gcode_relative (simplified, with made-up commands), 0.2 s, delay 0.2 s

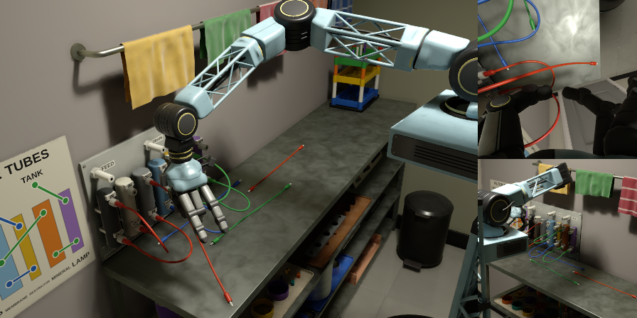R 551 568 187, -7 3 -100, -98 17 8, 16, tips 0 -21 158, 30 124 157, 0 19 160, -30 123 158. Base. Camera -221 1161 867, 62 -64 -46, -73 -68 -4

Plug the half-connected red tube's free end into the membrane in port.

G91 G1 X-35.9 Y6.9 Z-26.5 A-2.5 B-0.9 C18.1 S16.4
